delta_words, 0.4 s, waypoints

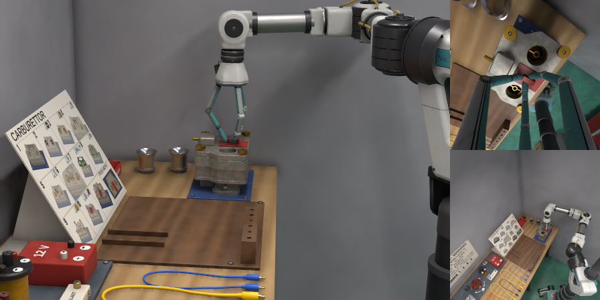R 25 522 1888, 0 100 -2, 100 0 -7, 12, tips 0 -12 199, 13 8 199, -9 6 199. Base. Camera 644, 1 28 96, 100 -2 0

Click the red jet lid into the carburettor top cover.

R right 0 tipaway 0 open 8t500495500i504502500m496502500 B500500500
